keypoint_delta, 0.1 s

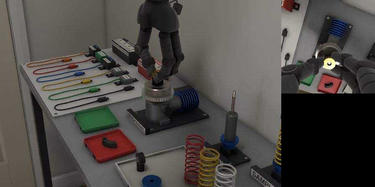R 37 392 910, 1 100 0, 69 0 -73, 12, tips 0 -18 176, 15 16 177, -15 17 177. Camera 529, 0 45 90, 100 1 0

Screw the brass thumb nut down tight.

R501500500516499496484499504t500533482i500476488m500475488
